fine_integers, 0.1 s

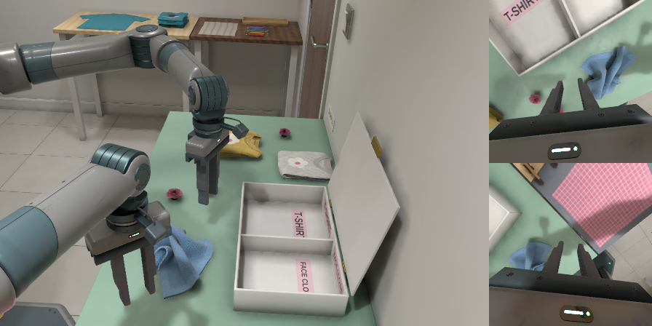R 560 -195 115, 0 0 -100, -80 -60 0, 36. L 655 114 107, -1 -3 -100, -36 -93 4, 37. Base. Camera 747 -707 723, -1 84 -54, 100 3 4
56005,-19541,11478,28104,-14020,-26,3601,65454,11418,10659,30522,-5750,-10,3743,0,0,0

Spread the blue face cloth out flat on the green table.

56234,-18538,11077,26335,-17111,-44,3601,65396,11994,10661,30295,-7229,-23,3743,-2,25,1
